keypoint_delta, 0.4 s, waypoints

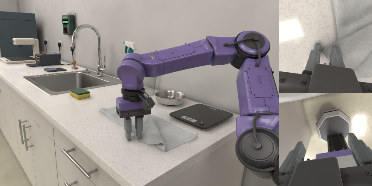R 622 177 479, 0 100 0, 66 0 -75, 94. L -9 314 606, 3 100 1, 95 -3 32, 24. Camera 1238, 1 28 96, 100 -3 0

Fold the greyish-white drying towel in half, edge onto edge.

R500500500 L500502500477501492522499507
